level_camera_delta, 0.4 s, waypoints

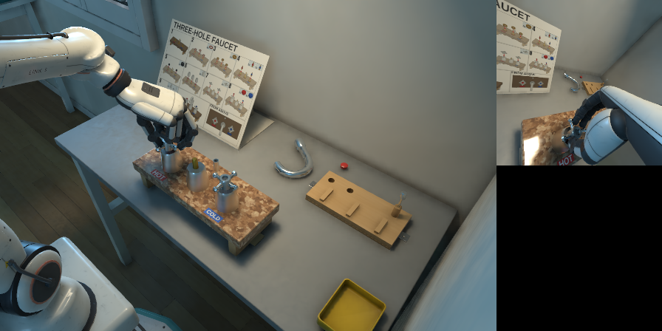R -203 603 707, 0 100 1, 100 0 6, 31, tips 20 38 176, 33 87 177, 9 93 177, -15 61 80, -31 59 73. Base. Camera 777, 0 70 71, 100 1 0

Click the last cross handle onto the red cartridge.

R500514500500500501483t504535488i498485495m499483494r500501499l501500500 B500500500
